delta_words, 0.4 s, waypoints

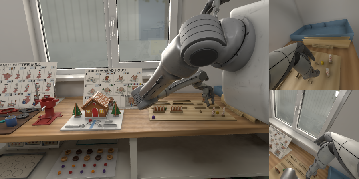R 388 -114 922, -30 94 13, -20 -19 96, 104, tips 9 -10 133, 25 112 135, 7 113 135, -11 113 131. L 453 355 905, 23 94 -25, -76 1 -65, 22, tips 14 -24 134, 16 -78 136, 7 -47 80, -11 -43 71. Base. Camera 1281, -1 27 96, 100 2 0

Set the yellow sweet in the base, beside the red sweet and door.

R right 1 L right 37 down 22 away 1 tipaway 1 cw 6t500500500i500500500m500500500r500500500 B500500500
